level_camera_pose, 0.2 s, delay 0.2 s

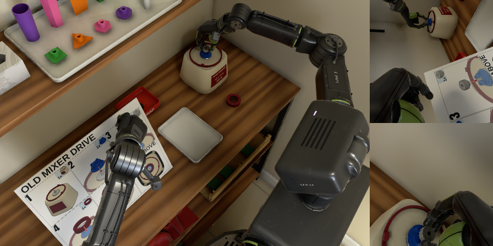R 95 977 981, -1 100 0, -77 -1 64, 17, tips 14 31 124, 23 63 125, 6 62 124, -10 40 63, -21 39 57. L -161 849 515, -58 72 37, -53 0 -85, 30, tips 15 -15 124, 15 -78 126, 7 -43 74, -10 -40 66, -21 -39 60. Base. Camera 1144, 1 84 55, 100 -1 0
R524744495499600500423499564017t500500500i500500500m500500500r500500500l500500500 L460712379442572537447500415030t500500500i500500500m500500500r500500500l500500500 B500500500

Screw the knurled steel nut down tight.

R523744495499600500492500600002t503515495i499493498m499494498r500500496l500501496 Ll500500499
